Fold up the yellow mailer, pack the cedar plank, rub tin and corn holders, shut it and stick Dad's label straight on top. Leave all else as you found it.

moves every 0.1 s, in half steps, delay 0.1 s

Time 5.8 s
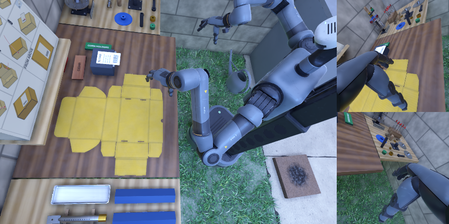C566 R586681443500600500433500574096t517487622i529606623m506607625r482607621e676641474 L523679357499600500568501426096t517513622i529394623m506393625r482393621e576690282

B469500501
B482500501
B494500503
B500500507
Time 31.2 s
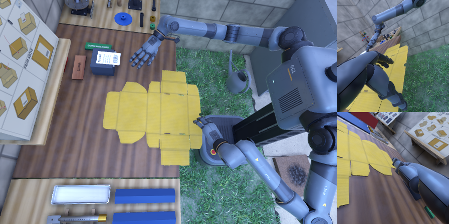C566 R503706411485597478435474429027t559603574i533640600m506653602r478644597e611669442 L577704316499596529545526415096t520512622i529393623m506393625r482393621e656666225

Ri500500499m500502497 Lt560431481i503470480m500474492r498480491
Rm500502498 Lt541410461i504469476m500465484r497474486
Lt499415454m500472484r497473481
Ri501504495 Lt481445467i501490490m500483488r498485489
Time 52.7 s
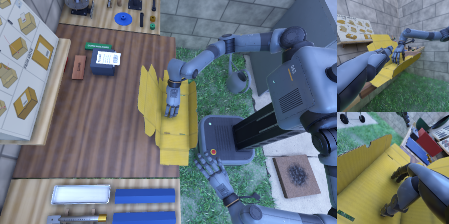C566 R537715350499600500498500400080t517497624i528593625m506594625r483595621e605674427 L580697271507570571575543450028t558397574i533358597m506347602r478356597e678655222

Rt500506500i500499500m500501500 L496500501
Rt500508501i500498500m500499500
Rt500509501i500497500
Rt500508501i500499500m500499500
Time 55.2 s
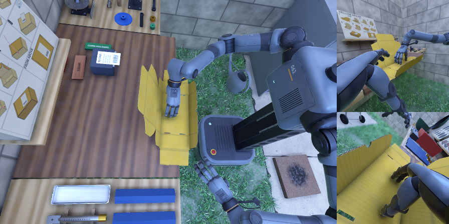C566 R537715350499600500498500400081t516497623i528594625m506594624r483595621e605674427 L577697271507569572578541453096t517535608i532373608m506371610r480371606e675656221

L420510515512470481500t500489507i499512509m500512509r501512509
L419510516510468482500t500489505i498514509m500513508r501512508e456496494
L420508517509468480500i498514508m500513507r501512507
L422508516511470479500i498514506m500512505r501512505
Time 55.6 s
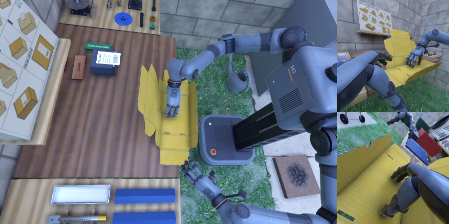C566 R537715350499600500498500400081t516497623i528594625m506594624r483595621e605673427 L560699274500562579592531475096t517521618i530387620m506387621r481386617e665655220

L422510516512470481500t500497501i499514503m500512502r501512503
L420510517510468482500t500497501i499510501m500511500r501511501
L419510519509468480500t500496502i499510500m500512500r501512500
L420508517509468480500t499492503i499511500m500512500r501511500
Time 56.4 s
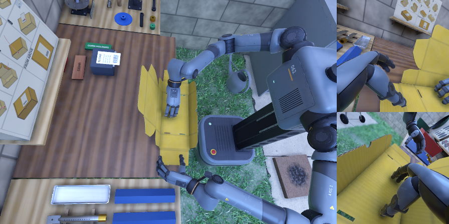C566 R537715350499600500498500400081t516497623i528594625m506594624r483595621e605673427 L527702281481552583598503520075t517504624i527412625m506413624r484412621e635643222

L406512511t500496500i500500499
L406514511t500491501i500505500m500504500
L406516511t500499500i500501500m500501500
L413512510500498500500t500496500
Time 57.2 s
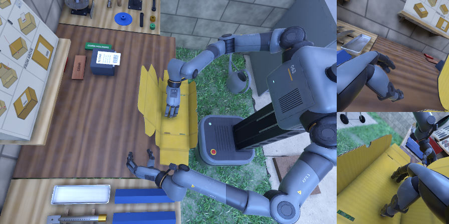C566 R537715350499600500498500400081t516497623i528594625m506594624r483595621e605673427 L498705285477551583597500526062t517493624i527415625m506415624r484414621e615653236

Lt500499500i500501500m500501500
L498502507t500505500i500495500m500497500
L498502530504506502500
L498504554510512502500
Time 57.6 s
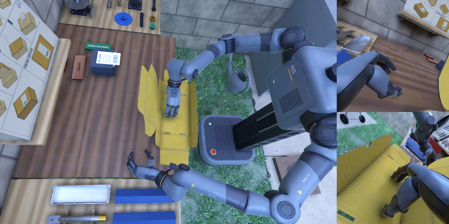C566 R537715350499600500498500400081t516497623i528594625m506594624r483595621e605673427 L498704286477551583597501526056t517489624i527417625m506416625r484414621e615655237

L502508561511516500500
L510504557510516502500
L529504539507510502500e514510495
L543502523504506502500
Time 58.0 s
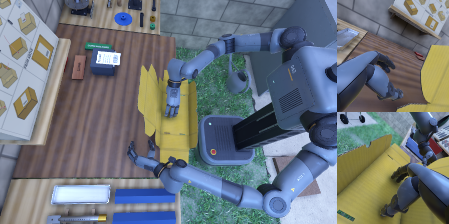C566 R537715350500600500498500400081t516497623i528594625m506594624r483595621e605673427 L500705298486545588599500516060t517491624i527415625m506414624r484414621e615661241

L552504511503506500500
L553504513504506499500
L548502518504510499500t500502499
L539502529506514500500
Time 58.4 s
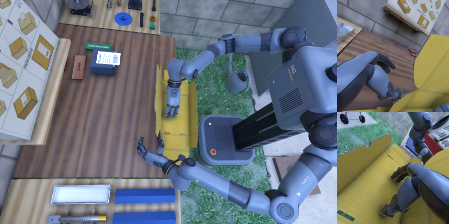C566 R537715350500600500498500400081t516497623i528594625m506594624r483595621e605673427 L513705302490542590599500511060t517491624i527415625m506414624r484414621e623661234

L528504542511518500500
L518504551514520500500
L508504555514514500500t500504500
L503504552513506499500e489524524
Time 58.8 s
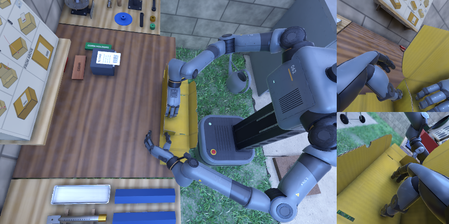C566 R537715350500600500498500400081t516497623i528594625m506594624r483595621e605673427 L519705312502534594600501497061t516492623i527415625m506414624r484414621e624669239

L499506531507502499500e493510513
Lt501501501
hold
hold
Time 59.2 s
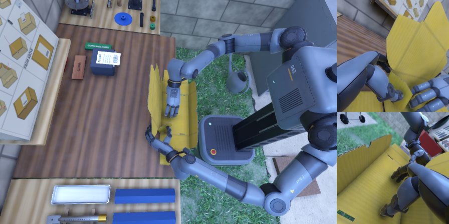C566 R537715350500600500498500400081t516497623i528594625m506594624r483595621e605673427 L520705317504530595600501496063t517494623i527415625m506414624r484414621e623670240

Lt500499500
L497502506501500499500t500501500i499505500m500506500r500505500
L501502513504500499500i499511500m500511500r501511500
L502504520i499512500m500512500r501512500
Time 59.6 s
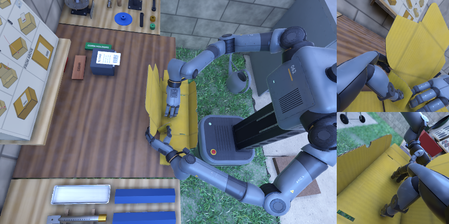C566 R537715350500600500498500400081t516497623i528594625m506594624r483595621e605673427 L520705317504530595600500496062t517494624i527415625m506415625r484415621e623671241

L504504521503500500500i499512500m500512500r501512500
L502504520503500500500t500501500i499512500m500512500r501512500
L502504520504500499500i500499500m500512500r501512500
L504504521504500499500t500492500i500502499m500499499r500504500
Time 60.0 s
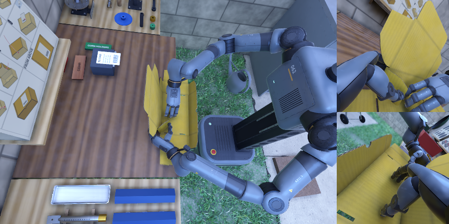C566 R537715350500600500498500400081t516497623i528594625m506594624r483595621e605673427 L521705322504527596600500495047t517496624i525431625m506432625r486432621e623673242

L505502520t501477498i500507497m500499498
L501502516503500500500i499511497m500499498
Lt502478497i499517497m500507499r500501500
Lt501486497i498518496m500510499r501507500
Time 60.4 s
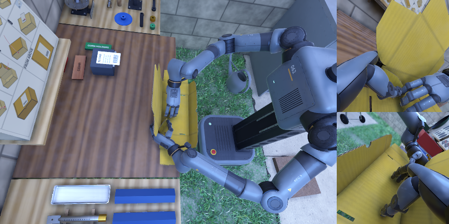C566 R537715350500600500498500400081t517497623i528594625m506594624r483595621e605673427 L522705325504524597600500496026t517477623i525436623m506433623r486434621e623674243

Lt501488497i499516496m500510499r501510500
L499504501t500493498i499512497m500508499r501511500
Lt499498500i499507499m500505500
Lt499494499i499509498m500503500
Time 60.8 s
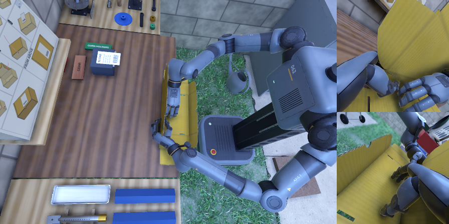C566 R537715350500600500498500400081t516497623i528594625m506594624r483595621e605673427 L522705326504524597600501495007t518469621i524447622m506445622r487444622e623674243

Lt500491498i499509497m500503500
Lt500487497i499513496m500507499r500503499
L499506501t500490498i499508498m500505499r500505500
L492506491497500500500t500497499i500503499m500501499r500501500
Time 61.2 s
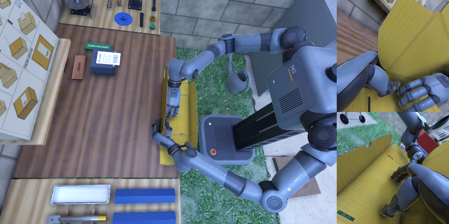C566 R537715350500600500498500400081t516497623i528594625m506594624r483595621e605673427 L522705325504524597600501496005t517469622i524448623m506447623r487447621e623674243

L484506480494500500500t500500499i500499499m500498499r500498500
L478504465493498498500t500501499i500498499m500497499r500496500
L479502457492498500500t500502499i500498499m500496500r500496500
L487502454490498501500t500503500i500497500m500496500r500496500
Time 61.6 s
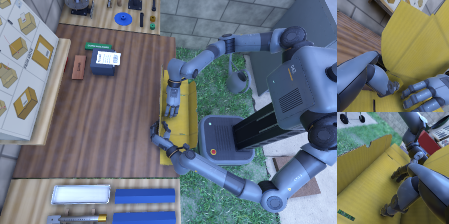C566 R537715350500600500498500400081t516497623i528594625m506594624r483595621e605673427 L519705320504528596600500496009t517471622i524446623m506446622r487445622e622672242

L497500450489496500500t500505501i501494501m500493501r499494500e508472473
L524500447492498500500t500512502i502483501m500485502r499484500e530472458
L555500448497498500500t500517501i502475500m500479502r498479500
L581504454504500499500t500513501i502476499m500482501r499484499
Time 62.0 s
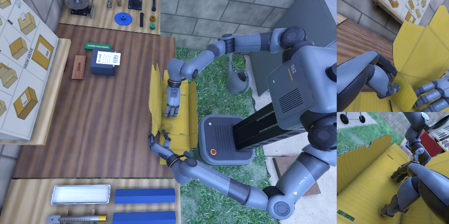C566 R537715350500600500498500400081t517497623i528594625m506594624r483595621e605674427 L523705309502534594600500498029t517480623i525434624m506435624r486435622e629667233

L593502462508502500500t500506500i501488500r499490499
L597504463511504500500t500500501i500498500m500495500r499495499
L597504463511504500500t500498500i500503501e593502479
L592504455510504499500r500498500e594502486
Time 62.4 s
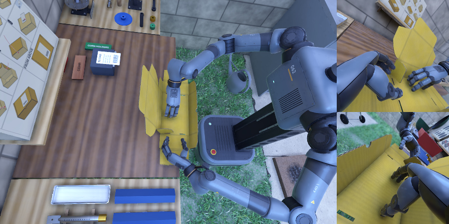C566 R537715350500600500498500400081t516497623i528594625m506594624r483595621e605673427 L544705300502529596600501497053t517489624i527418624m506420624r485421621e650667226

L585502445507502499500e598508496
L582504439506502500500e596508503
L584504437e595502507
L592502457e597494510
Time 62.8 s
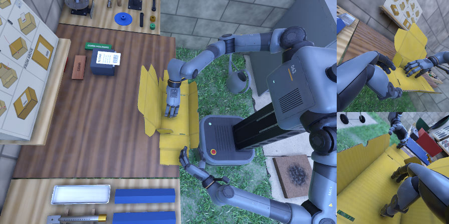C566 R537715350500600500498500400081t516497623i528594625m506594624r483595621e605673427 L563705288503525597600500496051t517487623i527419625m506419624r484419621e671667226

L595502484e598496520
L561502498e567502519
L520502498500500500500e524504511
Le503504503
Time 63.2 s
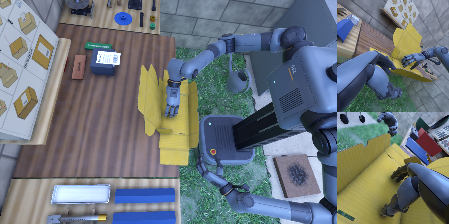C566 R537715350499600500498500400081t516497623i528594625m506594624r483595621e605673427 L580705285504524597600501496051t517487623i527419625m506419624r484419621e686666229

hold
L497502503
L506502521
L516502546
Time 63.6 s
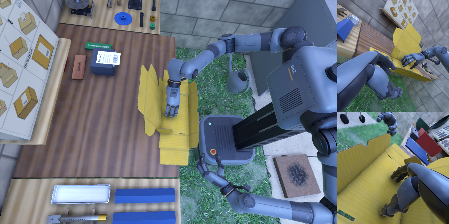C566 R537715350500600500498500400081t516497623i528594625m506594624r483595621e605673427 L580705285504524597600501496051t517487623i527419625m506419624r484419621e686666229

L510502560
L494502561
L472502546
L452502528
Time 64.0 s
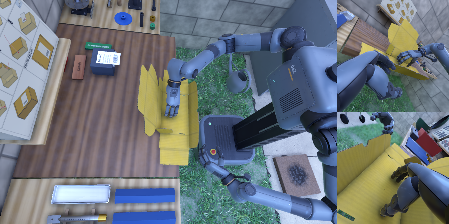C566 R537715350499600500498500400081t516497623i528594625m506594624r483595621e605673427 L581705297504524597600501496051t517487623i527419625m506419624r484419621e684667229

L443502518
L440502512e442508491
L443500515499500499500
L447500525
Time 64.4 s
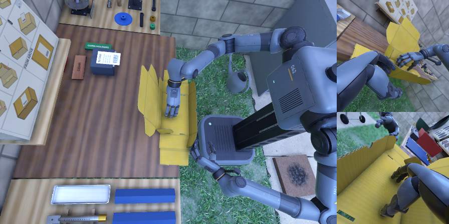C566 R537715350499600500498500400081t516497623i528594625m506594624r483595621e605674427 L570705301504524597600501496051t517487623i527420625m506420624r484419621e671670227

L458502537
L472502549500500500500
L484502556
L493502556i500498500
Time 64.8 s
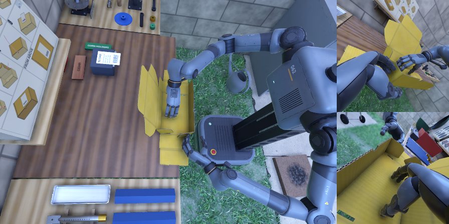C566 R537715350499600500498500400081t516497623i528594625m506594624r483595621e605674427 L562705309504524597600501496051t517487623i527421625m506419624r484419621e662672228

L497502538
hold
hold
hold
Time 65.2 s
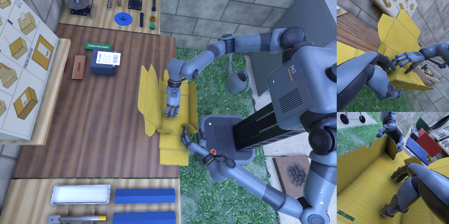C566 R537715350500600500498500400081t516497623i528594625m506594624r483595621e605674427 L562705316504524597600501496052t517487623i527419625m506419624r484419621e660671228

Li500501500
L496502504t500496500i500504500r500504500
L492502515t500490500i499510500r501510500
L491502525t500488500i499512500r501512500
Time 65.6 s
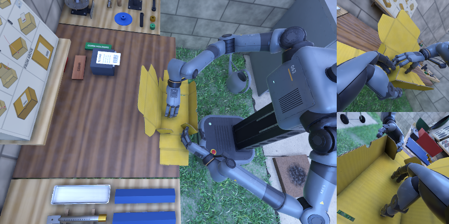C566 R537715350500600500498500400081t516497623i528594625m506594624r483595621e605674427 L562705316504524597600501496049t517486623i526421625m506419624r485421621e659671228

L489502529t500489500i500499500r501512500
L489502529t500490500r500497500
L488502528t501496499i500504499m500502500r500499500
L491502522t501497499m500503500
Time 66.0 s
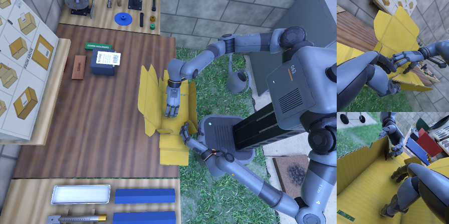C566 R537715350500600500498500400081t516497623i528594625m506594624r483595621e605674427 L560705322504524597600501496036t516474624i526423625m506419624r485429621e653671228

L493502513t501496498i499511499m500505500
Lt501494498i499507499
Lt501492498m500504499r500502500
Lt501491498i500505499m500503499
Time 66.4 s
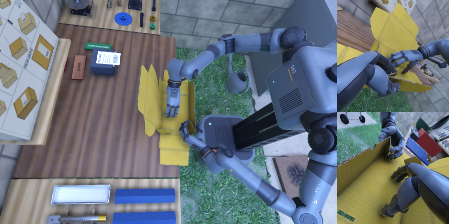C566 R537715350500600500498500400081t516497623i528594625m506594624r483595621e605674427 L560705324504524597600501496026t517472622i525434624m506424624r485429621e652670228

Lt501491498m500503499
Lt500491498i500505499m500503500r500502499
Lt500492498i500505499m500503500r500502499
Lt500492498i500505499m500503500
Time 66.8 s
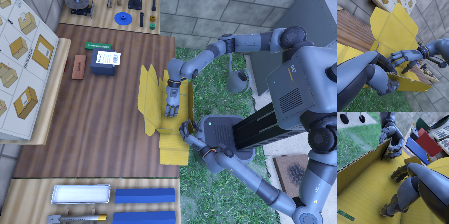C566 R537715350500600500498500400081t516497623i528594625m506594624r483595621e605674427 L560705324504524597600501496017t517466621i525438623m506427623r485431621e652670228

Lt501492498i500505499r500501500
Lt501490497i500506499m500503500
Lt501489497i500506499m500503500r500501500
L500502494t500494498i500504499m500502500
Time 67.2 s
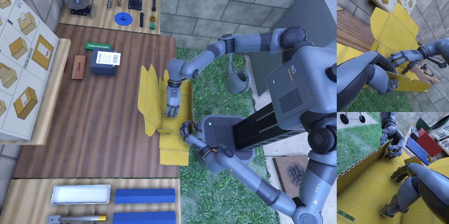C566 R537715350499600500498500400081t516497623i528594625m506594624r483595621e605674427 L560705324504524597600501496011t517463621i525441623m506431623r486433620e652670228

L506502483t500499500i500500499m500499500r500499500
L512502472t500502500i500499499m500497500
L515502466t500503500i500498500m500496500r500497500
L514502465t500503500i500497500m500496500r500497500e534500498
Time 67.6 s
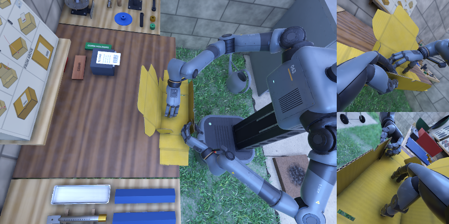C566 R537715350500600500498500400081t516497623i528594625m506594624r483595621e605674427 L562705320504524597600501496013t517464622i525439623m506430623r486432620e658671227

L507502461t500503500i500497500m500496500r500497500
L497500456499504501500t500512501i501489501m500492501r499493500
L484492454494510505500t500522501i502480501m500487501r499487500
L474482461488516511500t500525501i502477501m500482501r498483501
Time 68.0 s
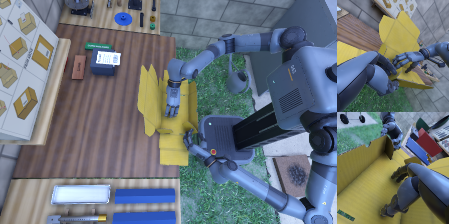C566 R537715350499600500498500400081t516497623i528594625m506594624r483595621e605674427 L563705311505526596600502494028t517472622i525432624m506423624r485426620e663671228

L470476476485520517500t500523501i502479500m500481500r498483501
R500508508496502498500 L471474489482524519500t500516501i501486501m500486500r499487500
R501476516493504496500 L470472495482524519500m500493500
R502448526489510494500t501503500m500499500 L470472495482524519500i500497500m500499500
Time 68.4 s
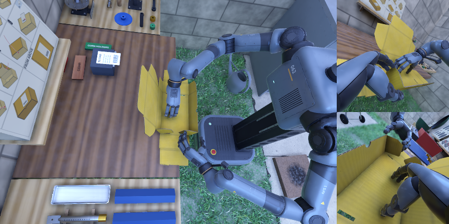C566 R537715351500600499497499400079t516499624i528594625m506595625r483595621e605673429 L558700306516538591596513477078t517499624i528407625m506403625r483407621e655671228

R503444541487518493500t501499500i500501500m500500499 L476470495482524519500m500503500
R504458551486522491500m500501500 L477470497482524519500t500501500
R503466555485524490500t500498500m500501500 L475470496482522519500
R501470554483526488500 L473472495482522519500
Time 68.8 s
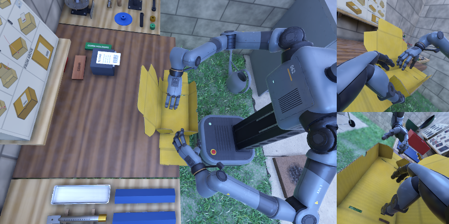C566 R538704360505599489482490402080t517498624i528595625m506595624r483595621e611673437 L552694304525553581588523458080t517501624i528406625m506405625r483405621e644669229

R501470554483526488500 L476472495482524519500
R504470554486524488500 L480476497485520517500
R504472554486524488500 L490486498493510510500
R501476545489522491500
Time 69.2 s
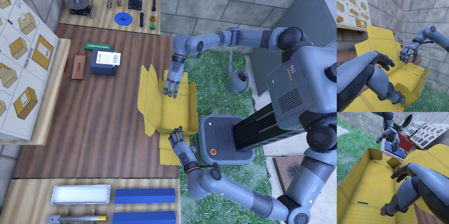C566 R539697371510597476462482409080t517498624i528595625m506596624r483595621e619674445 L547689303529565570577527442080t516502624i528405625m506405625r483405621e636667230

R502488523493512496500
R500498506 L500502500
Le499492496
hold
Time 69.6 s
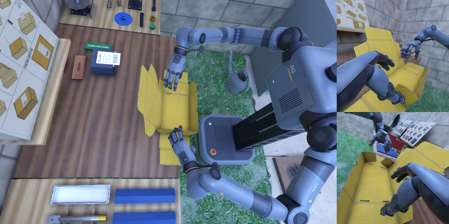C566 R539694375510595471455478414080t517498624i528595625m506596624r483595621e621674446 L547688303529565570576528442080t516502624i528405625m506405625r483405621e636667230

hold
R503500500
hold
R500500500 L501498499
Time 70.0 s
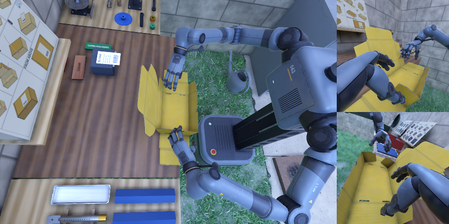C566 R539694375511595471455479413080t517498624i528595625m506596624r483595621e621674446 L547689303529565570577528442080t516502624i528405625m506405625r483405621e636666230

L503498500
L503498500
hold
hold
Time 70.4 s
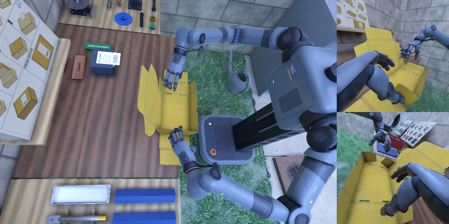C566 R539694375511595471455479413080t517498624i528595625m506596624r483595621e621674446 L548688303529565570577528442080t516502624i528405625m506405625r483405621e636666230

R498498518495512494500t500501500m500499500r500498500 L498500513491510508500
R495496535486524488500t500506500i500495500m500493500r501494500 L495500527484522518500
R494498544482530487500t500507500i499494500m500498500e536504521 L492498532481526521500
R494498544481530488500t500509501i500496500m500497500r500495500 L492498532481524521500
